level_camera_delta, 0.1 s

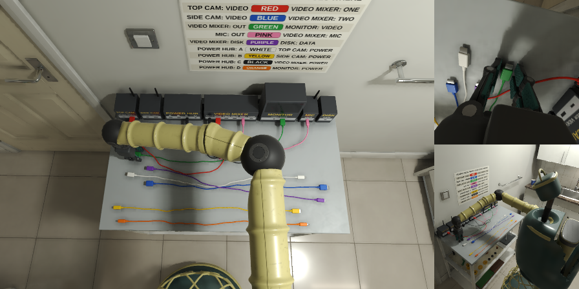R -324 1100 348, 0 100 1, 12 -1 99, 29. Base. Camera 1119, 0 94 33, 100 0 0

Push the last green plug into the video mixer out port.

R516500498500500500500 B500500500
